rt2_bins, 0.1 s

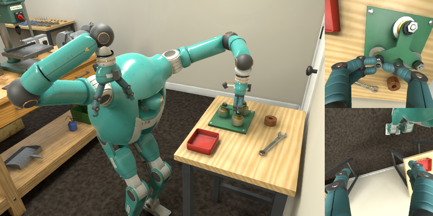R 280 -300 1161, 0 0 -100, 0 100 0, 126, tips 0 -75 146, 12 74 147, -12 74 147. L 470 257 949, -1 0 -100, -35 94 1, 10, tips 0 15 129, 12 -12 131, -12 -12 131. Base. Camera 957 -749 1591, -61 62 -50, 73 68 -5

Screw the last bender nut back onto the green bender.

0 128 128 128 128 128 128 0 128 128 128 128 128 128 128 128 128 128 128 126 128 128 128 255 128 128 128 128 128 128 128 128 128 128 128 128
